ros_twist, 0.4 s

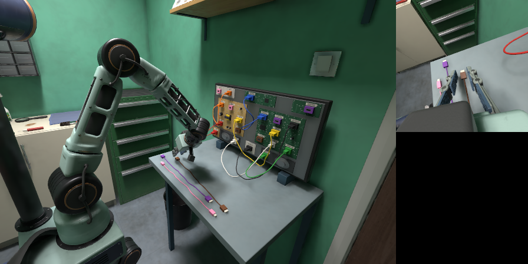R 487 135 50, 17 70 -69, 97 -23 0, 30. Base. Camera -14 -516 488, 65 67 -37, 72 -69 2

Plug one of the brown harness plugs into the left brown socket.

twist: {linear: {x: 0.001, y: 0.002, z: -0.057}, angular: {x: 0.00, y: 0.00, z: 0.00}}
gripper: {position: 0.030}
cmd_vel: {linear: {x: 0.000, y: 0.000}, angular: {z: 0.000}}
